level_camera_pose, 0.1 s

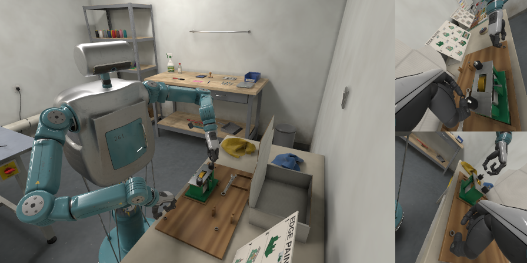R -139 681 629, 0 100 0, 73 0 68, 13, tips 17 27 106, 17 66 108, 6 44 74. L 57 582 854, 0 100 0, -30 0 95, 4, tips 18 -33 107, 18 -59 108, 7 -45 65. Base. Camera 721, -1 45 89, 100 2 0
R465670407500600500573500568013t500500500i500500500m500500500 L514645464500600500470500595004t500500500i500500500m500500500 B500500500

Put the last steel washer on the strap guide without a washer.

R465670407500600500573500568012 L514647464500600500470500595001t500498498i500504498
